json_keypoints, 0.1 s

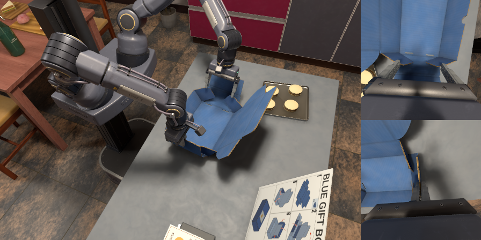R 520 -176 967, 0 4 -100, -2 -100 -4, 2. L 525 133 949, -5 -22 -97, -100 0 5, 110. Base. Camera 830 -576 1759, -37 48 -79, 86 50 -10
{"right": {"points": [520.3, -179.9, 1086.8, 520.5, -164.7, 967.3, 520.1, -186.8, 966.5]}, "left": {"points": [530.5, 159.6, 1065.5, 460.3, 132.7, 951.7, 589.8, 133.1, 945.6]}, "base": [0.0, 0.0, 0.000]}

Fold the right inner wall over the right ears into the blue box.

{"right": {"points": [520.6, -179.8, 1086.5, 520.7, -165.4, 966.9, 520.4, -185.7, 966.2]}, "left": {"points": [525.5, 159.9, 1058.9, 458.6, 132.6, 943.1, 588.6, 133.5, 940.7]}, "base": [0.0, -0.1, 0.000]}
